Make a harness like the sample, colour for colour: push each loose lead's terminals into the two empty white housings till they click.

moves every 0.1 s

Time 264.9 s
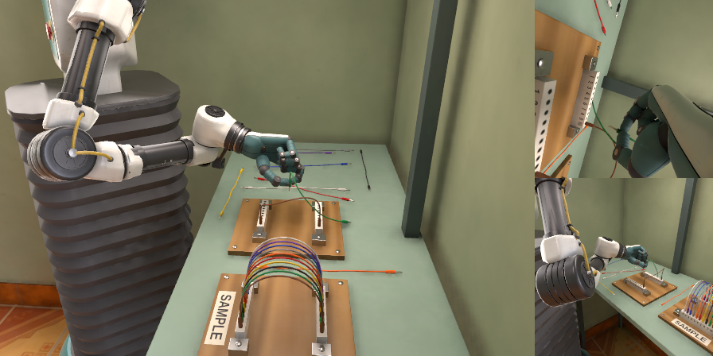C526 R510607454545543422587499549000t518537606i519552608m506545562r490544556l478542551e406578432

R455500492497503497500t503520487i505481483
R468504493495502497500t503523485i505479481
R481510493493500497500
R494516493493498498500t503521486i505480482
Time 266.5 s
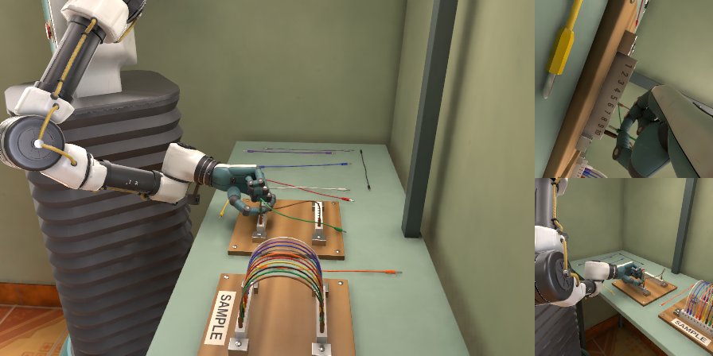C526 R498619447548529417587500550000t518537606i519552608m506545562r490543555l477542551e396573431

R501499502
hold
R501499502
hold
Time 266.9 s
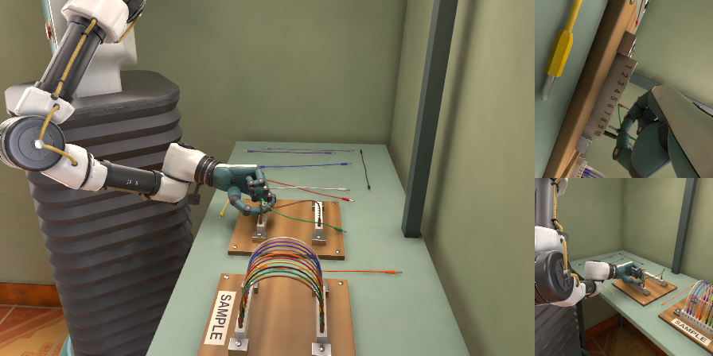C526 R498619447548529417587500550000t518537606i519552608m506545562r490543555l477542551e396573431

hold
R500500501
R500501501500499501500
R500502501
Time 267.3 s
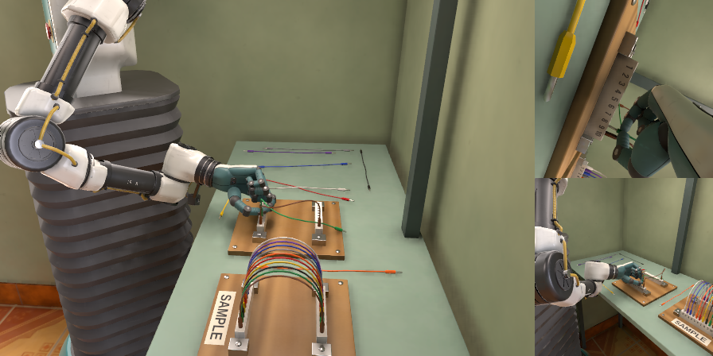C526 R498619447548530417587500550000t518537606i519552608m506545562r490543555l477542551e396573431

R500502501
hold
hold
Rt501512494i503487490r500500501
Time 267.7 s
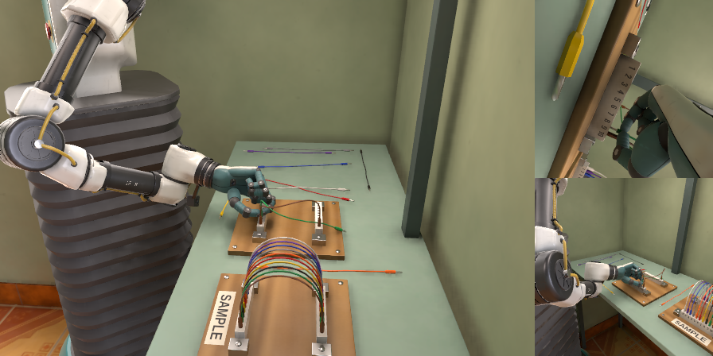C526 R498620447548530417586500550000t518537606i519552608m506545562r490543555l477542551e396573431

Rt502515492i504485488
Rt502517490i504483486l501500500
Rt503519488i505481484
R501500502t503522485i506479481
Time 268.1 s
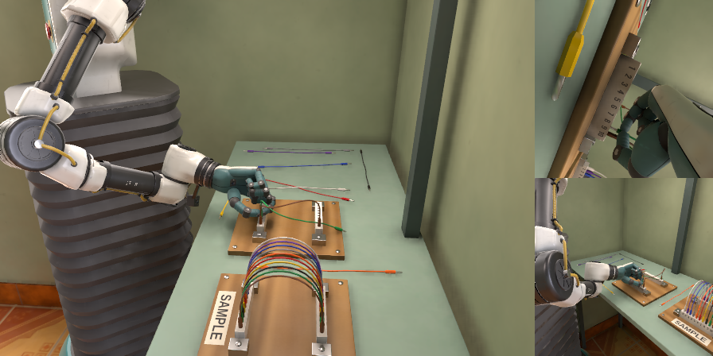C526 R498620447548530417586500550000t518537606i519552608m506545562r490543556l478542551e396573431

R501502503502500501500
R501504503503500502500
R500505503503500502500
R500504502502500501500
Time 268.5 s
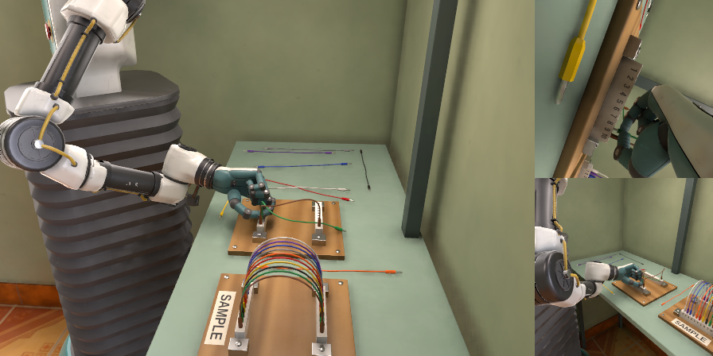C526 R498622447547533418586501550000t517538606i519552608m506545562r490543556l478542551e396573431

R500503502
Ri506478479
hold
hold
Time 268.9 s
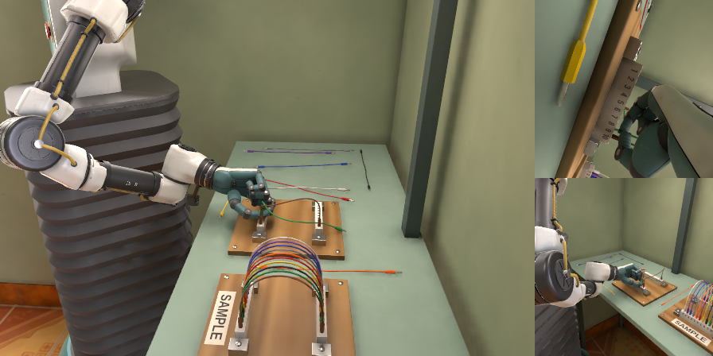C526 R498622447547534419586500550000t516538605i519552609m506545562r490543556l478542551e396573431

hold
hold
R501500502t503512493i503486489
R501499502t500501499i500498499
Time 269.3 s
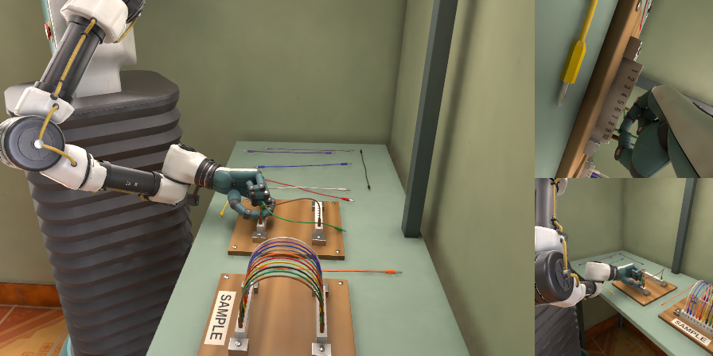C526 R498622447547534419586500550000t516538605i519552609m506545562r490543556l478542551e396573431

Rt500498500i500502500
R501497502t500496500i500504500
R501492501501500500500t500494501i499509500m500500502r500499502l500499501
R500488500502500501500t501494502m500499506r500498503l500498504
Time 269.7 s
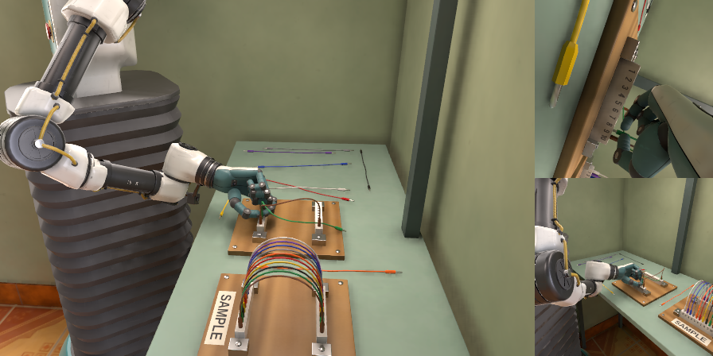C526 R498621447547535419586500550002t516534606i519556609m506545563r490543556l478542551e396573431

R499487500t501498501r500498507l501497504
R499489501t501502500i500501499m500500506r500500504l501499505
R500493501m500500506r500499503
Rm500499505r500500502l500500503
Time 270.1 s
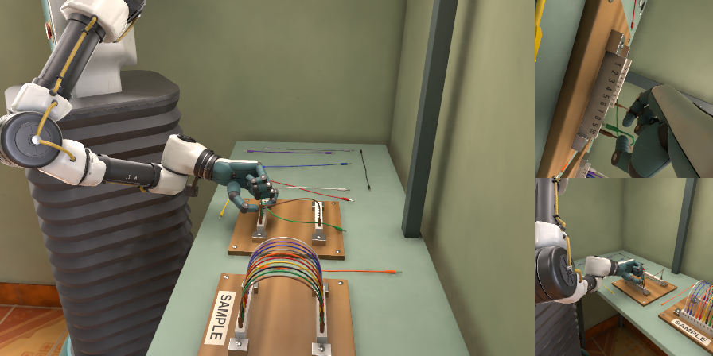C526 R498617447547536419586500550005t517533607i518561608m506544571r490541562l479540556e396571428

hold
Rm500500502r500500502l500500502
Rr500500502
Rt500504500i500495500r500499502l501500501
hold
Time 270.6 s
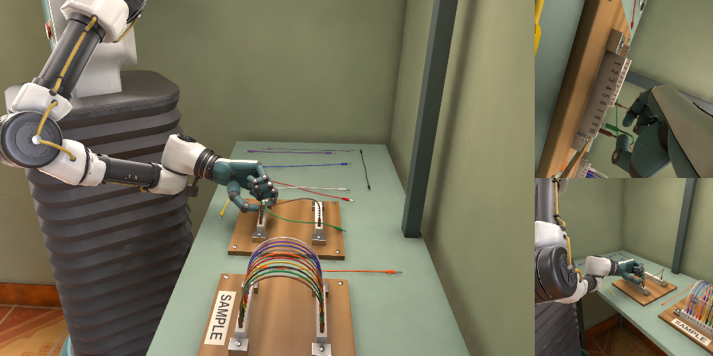C526 R498617447547536419586500550003t517534606i518560608m507544574r490541565l479540559e396571428

Ri500495500
Ri501495500
Rt500501500i500495500
Rt500502500i500496500
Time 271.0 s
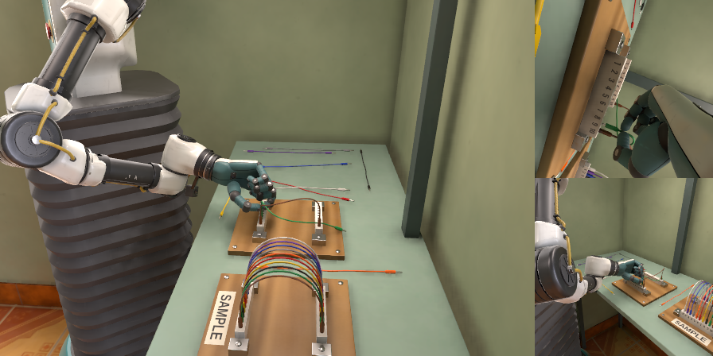C526 R498617447547536419586500550000t517537606i519553608m507544574r490540566l479539559e396571428

Rt501504500i501495499
Rt500504500i501495499
Rt500505499
Rt501505497i501495497
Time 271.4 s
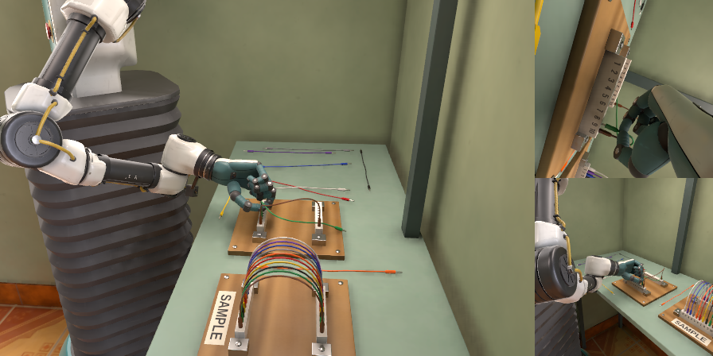C526 R498617447547536419586500550000t517539608i519551609m507544574r490540566l479539559e396571428

Rt502515490i503486489m500500497r500500498l500500498
Rt504523483i505479482r500500497
Rt504525480i505477479m500500497l500500497
Ri506478480m500500497r500500497
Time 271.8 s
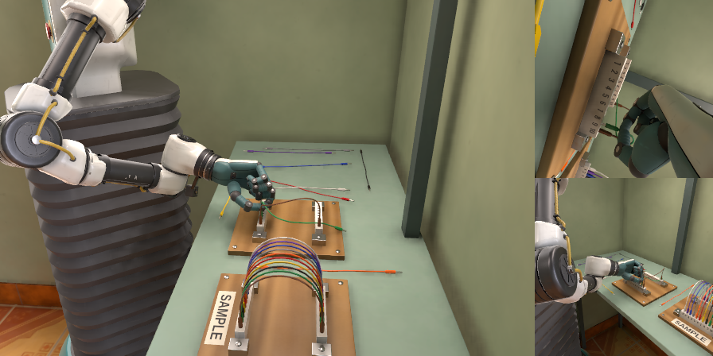C526 R498617447547536419586500550000t518541606i519550608m507544571r490540563l479539557e396571428

Rt504524482m500500497r500500497l501501498
R500500502m500500497r500500497l501501498
R500502501m500500497r500500497l500501498
R500504501m500500497l500500498
